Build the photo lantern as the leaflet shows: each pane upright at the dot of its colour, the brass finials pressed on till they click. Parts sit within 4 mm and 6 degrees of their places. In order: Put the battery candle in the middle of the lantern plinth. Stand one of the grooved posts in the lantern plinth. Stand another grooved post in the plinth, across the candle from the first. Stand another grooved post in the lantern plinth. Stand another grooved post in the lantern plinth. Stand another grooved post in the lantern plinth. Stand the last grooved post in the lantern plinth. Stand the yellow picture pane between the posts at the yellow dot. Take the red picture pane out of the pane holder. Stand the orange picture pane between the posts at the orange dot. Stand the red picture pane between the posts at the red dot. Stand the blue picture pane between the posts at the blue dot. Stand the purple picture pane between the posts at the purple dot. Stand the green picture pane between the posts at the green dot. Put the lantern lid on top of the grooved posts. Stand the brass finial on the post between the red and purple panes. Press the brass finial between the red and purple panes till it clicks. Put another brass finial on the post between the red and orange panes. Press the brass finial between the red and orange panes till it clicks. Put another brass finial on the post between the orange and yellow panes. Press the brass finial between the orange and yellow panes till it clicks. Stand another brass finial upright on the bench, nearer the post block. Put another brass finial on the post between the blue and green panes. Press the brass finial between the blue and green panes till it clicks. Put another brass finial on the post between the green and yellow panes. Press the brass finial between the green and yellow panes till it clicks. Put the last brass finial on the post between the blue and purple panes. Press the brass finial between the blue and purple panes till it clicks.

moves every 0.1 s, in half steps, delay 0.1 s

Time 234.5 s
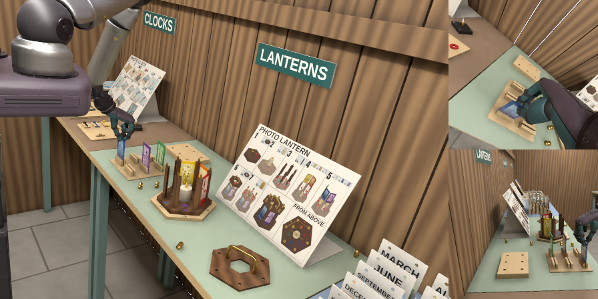C522 R425634576505600504580494560000t516539624i526551626m507552625r490540560l479539555e435504546

Rl502498502
hold
Rm496487493l502499502
Rl502499502
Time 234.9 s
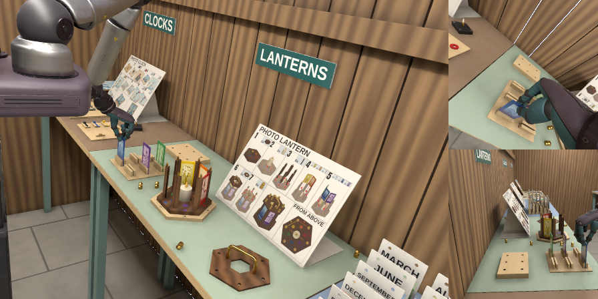C522 R425634576505600504580494560000t516540624i523552626m509552625r490540561l481536558e435504546

Rl502499502
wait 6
R502498496
hold
hold
hold
R500474498
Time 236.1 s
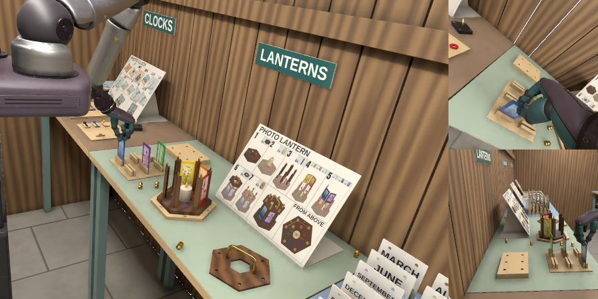C522 R425634576505600504580494560000t516540624i523552626m508552625r490540561l481536558e435503546

R500450498
R498436498
R498440496
R500460496
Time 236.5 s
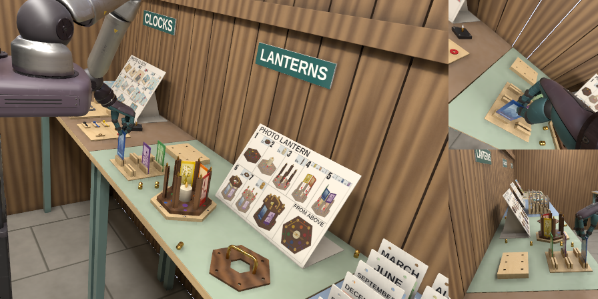C522 R425625576505600504580494560000t516540624i523552626m508552625r490540561l481536558e435495542

hold
hold
hold
R512486479
R530472459
